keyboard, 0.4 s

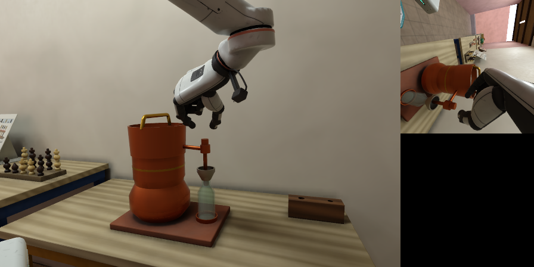R 4 52 678, 15 68 72, -97 -3 23, 22, tips 21 36 177, 21 97 178, 9 61 105, -14 57 93, -30 56 84. Camera 371, 0 12 99, 100 2 0

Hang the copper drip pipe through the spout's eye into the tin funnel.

> a9 r54 s39
